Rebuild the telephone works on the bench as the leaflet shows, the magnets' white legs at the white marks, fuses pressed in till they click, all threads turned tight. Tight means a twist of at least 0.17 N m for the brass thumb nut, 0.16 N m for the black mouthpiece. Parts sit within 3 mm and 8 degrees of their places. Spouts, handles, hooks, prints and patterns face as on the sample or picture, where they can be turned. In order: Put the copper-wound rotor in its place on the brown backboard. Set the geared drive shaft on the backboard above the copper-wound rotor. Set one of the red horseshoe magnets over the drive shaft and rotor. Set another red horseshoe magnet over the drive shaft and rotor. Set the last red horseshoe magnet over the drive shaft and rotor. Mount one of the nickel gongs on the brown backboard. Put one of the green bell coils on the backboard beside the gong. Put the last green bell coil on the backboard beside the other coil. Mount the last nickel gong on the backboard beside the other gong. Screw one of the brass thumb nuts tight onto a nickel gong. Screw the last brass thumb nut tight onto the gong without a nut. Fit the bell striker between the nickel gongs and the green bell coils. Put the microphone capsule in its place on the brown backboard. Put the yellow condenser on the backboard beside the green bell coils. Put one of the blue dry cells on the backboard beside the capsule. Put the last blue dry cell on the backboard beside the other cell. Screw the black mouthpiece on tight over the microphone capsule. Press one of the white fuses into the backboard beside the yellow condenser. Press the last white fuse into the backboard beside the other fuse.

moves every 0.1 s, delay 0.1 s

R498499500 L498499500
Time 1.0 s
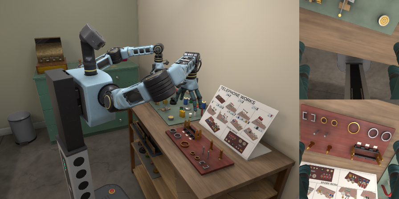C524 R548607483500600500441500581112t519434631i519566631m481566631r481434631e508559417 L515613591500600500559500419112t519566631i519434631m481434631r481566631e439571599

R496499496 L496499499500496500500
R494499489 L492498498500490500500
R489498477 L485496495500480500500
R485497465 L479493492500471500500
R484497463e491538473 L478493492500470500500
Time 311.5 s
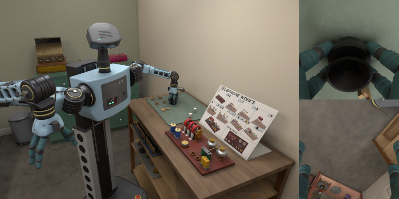C524 R421604387500600500554500584112t519434631i519566631m481566631r481434631e358569424 L549675635500600500459500409040t519528630i519472631m481472631r481528631e476600626

L500499499
hold
hold
L500500499
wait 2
L499493495500499500500
L498487489500497500500
L495484474500492500500
L493486459500487500500e493499500
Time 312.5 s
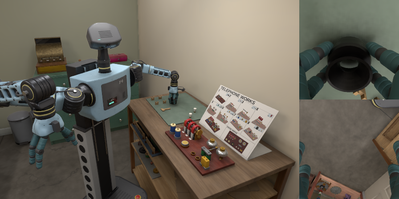C524 R421604387500600500554500584112t519434631i519566631m481566631r481434631e358569424 L548673632500600500461500408040t519528630i519472631m481472631r481528631e475599626

L491487446500484500500e493501500
L490488440500482500500e497500500
L490488437500481500500e502500500
L489487436499481501500e507500500
L490487435499481500500e512500500
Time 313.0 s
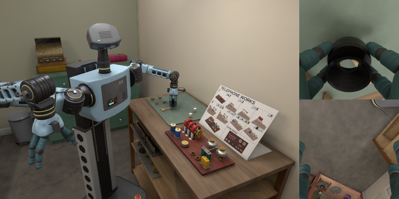C524 R421604387500600500554500584112t519434631i519566631m481566631r481434631e358570424 L545667608500600501486501401040t519528630i519472631m481472631r481528631e472598626

L490487435499481501500e518502500
L491488435499481500500e524503499
L492488436499481501500
L494488436499481500500
L495487435499481501500
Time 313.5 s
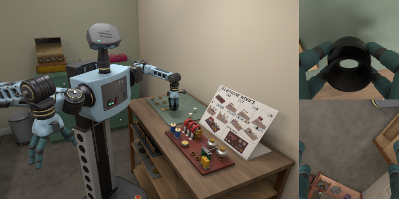C524 R421604387500600500554500584112t519434631i519566631m481566631r481434631e358570424 L542662580500600501515501401040t519528630i519472631m481472631r481528631e481599626

L496487435499480500500
L497487435499480500500
L499487435499481500500
L500487435499481501500
L502487435499481501500
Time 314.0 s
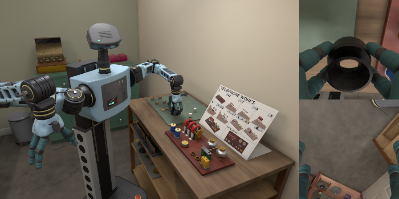C524 R421604387500600500554500584112t519434631i519566631m481566631r481434631e358570424 L542656551500600501543501410040t519528630i519472631m481472631r481528631e505596620

L503487435499481500500
Re500500500 L504487435499481500500e552482446
L505488435500481500500
L506489436500481500500
L506491437499481500500
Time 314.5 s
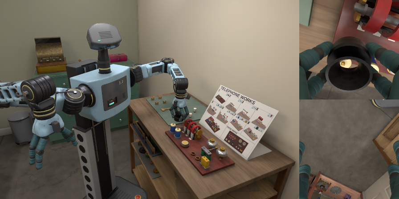C524 R421604387500600500554500584112t519434631i519566631m481566631r481434631e358570424 L545651523499600501567502426040t519528630i519472631m481472631r481528631e531589600

L506496439499482500500
L506502442499482499500
L506511446499484499500
L505519452499486499500
L504530464499489500500e506508461
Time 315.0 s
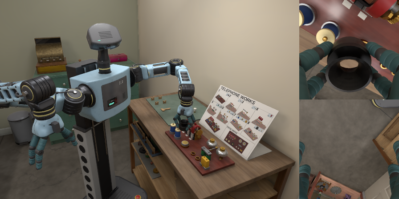C524 R421604387500600500554500584112t519434631i519566631m481566631r481434631e358570424 L548652497499600501584502446040t519528630i519472631m481472631r481528631e543585574

L503536476499492500500
L502535488
L501528495
L501517499
L500507501499500499500
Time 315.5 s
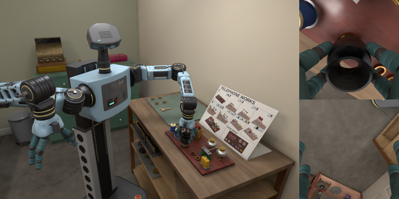C524 R421604387500600500554500584112t519434631i519566631m481566631r481434631e357570424 L549665488498600501589502454040t519528630i519472631m481472631r481528631e545590562

L500502501
hold
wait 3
L500499502
L500499503
hold
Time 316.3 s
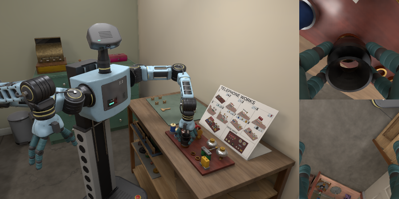C524 R421604387500600500554500584112t519434631i519566631m481566631r481434631e358570424 L550667488499600500589501454040t519528630i519472631m481472631r481528631e545591562

hold
Lt500489498m500519494
hold
L499500501
L499502501
L498504501
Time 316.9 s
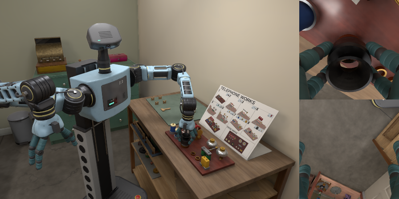C524 R421604387500600500554500584112t519434631i519566631m481566631r481434631e358570424 L550667488499600500589501454040t519528630i519472631m481472631r481528631e545591562

L499507501
L499510501
L500512501
L500512501
L500508501
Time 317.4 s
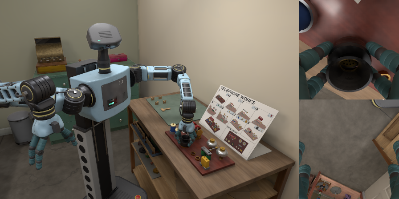C524 R421604387500600500554500584112t519434631i519566631m481566631r481434631e358570424 L549671488499600501589501454040t519528630i519472631m481472631r481528631e545592561

hold
hold
hold
L499501501500514500500t500491498i500516495m500517495r500486497
L499501501500530500500t500493499i500513497m500514497r500489498
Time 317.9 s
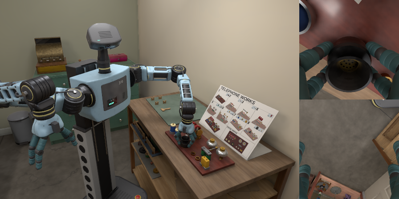C524 R421604387500600500554500584112t519434631i519566631m481566631r481434631e358570424 L549672488499600500588501453040t519528630i519472631m481472630r481528630e545593561

L499501501500548500500t500494499i500511497m500512497r500491498
L499501501500560500500t499495500i500510498m500510498r500492499e501497497
L500501501500568500500i500509498m500509498r500493499
L500501501500570500500t499496499i500508498m500508498
L500501501500571500500i500507498r500494499
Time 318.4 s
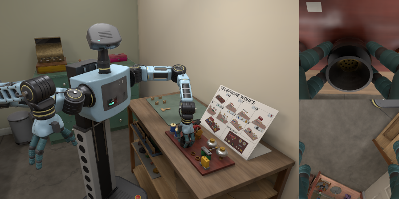C524 R421604387500600500554500584112t519434631i519566631m481566631r481434631e358570424 L549672489500600501529501404041t519529631i519472631m481472631r481529631e545592561

L499501501500571500500t500496499m500508498
L499501501500571500500
L500500501501570500500i500507499e501498498
L500500501501570500500m500508499r500495500
L500500501500570500500
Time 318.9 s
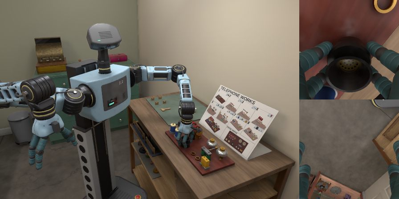C524 R421604387500600500554500584112t519434631i519566631m481566631r481434631e358570424 L549672489501600501430501429042t519529630i519471630m481471630r481529631e545593561

L499501501500570500500m500507499r500495499
L499501501500570500500t500497500e501499500
L499501500500570500500
L500500500500570500500
L499500500500570500500
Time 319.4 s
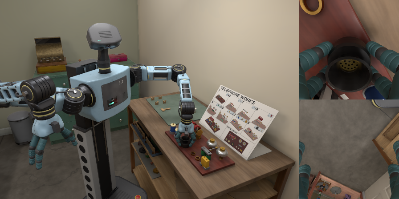C524 R421604387500600500554500584112t519434631i519566631m481566631r481434631e358570424 L549672489501600500404501528042t519529631i519471631m481471631r481529631e545592561

L499501500500569500500e501499499
L499501501500561500500
L499500501500549500500
L499500501500530500500
L499500501500514500500
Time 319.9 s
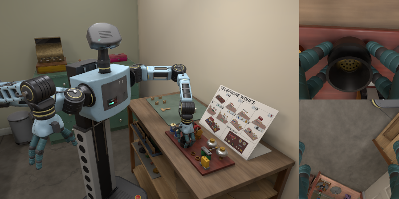C524 R421604387500600500554500584112t519434631i519566631m481566631r481434631e358570424 L549672488501600499464501593042t519529631i519472631m481472631r481529631e545592561

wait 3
Lt500498500i500503500m500503500r500497500
Lt500499500i500499500m500501500r500501500
Lt500502500i500498500m500498500r500502500
Lt500504500i500496500m500496500r500504500
Lt500505500i500496500m500495500r500505500
Li500496500
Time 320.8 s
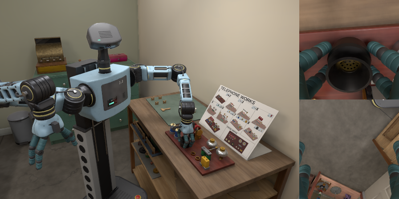C524 R421604387500600500554500584112t519434631i519566631m481566631r481434631e357570424 L549672488500600499470501595047t519532631i519469631m481469631r481532631e545592561

L500500501i500497500m500497500
Lm500498500
L500500501500493500500t499501500i500498500r500501500
L500498501501479500500
L500498501501462501500
Re500500500 L500498500500446500500e500498497
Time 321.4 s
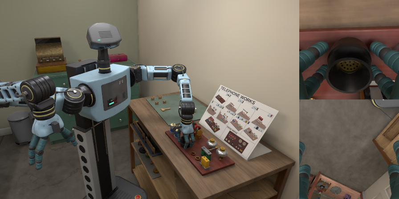C524 R421604387500600500554500584112t519434631i519566631m481566631r481434631e357570424 L549672488500600500462500592054t519535631i519465631m481465631r481535631e545592561

L500499501500437500500
L499500501500432500500
L499500501500431500500
L500500501500431500500
L500499501500431499500e501500500
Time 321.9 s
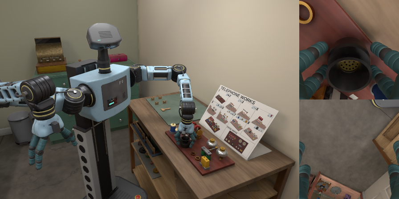C524 R421604387500600500554500584112t519434631i519566631m481566631r481434631e358570425 L549672488500600501403500525054t518535631i519465631m481465631r481535631e545592560

L500499501500431499500
L499499501500431499500e501498499
L499500501499431500500
L500500502499431500500
L500500502500431500500
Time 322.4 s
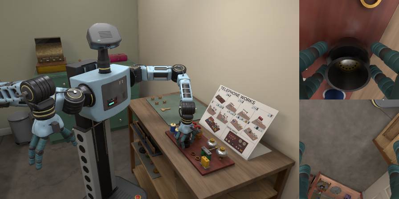C524 R421604387500600500554500584112t519434631i519566631m481566631r481434631e358570425 L549672488500600501430500428055t518535631i519465631m481465631r481535631e545592560

L500500502500430500500e501499499
L500500501500430500500
L500499501500431499500
L499499501500431500500
L499500501500431500500
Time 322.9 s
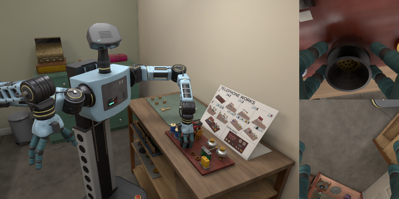C524 R421604387500600500554500584112t519434631i519566631m481566631r481434631e358570425 L549672488500600500529500404055t518535631i519465631m481465631r481535631e545592561

L499500501500431500500e501500498
L500500501500431500500
L500499501500431500500
L500499501500431500500
L500500501500431500500e501499498
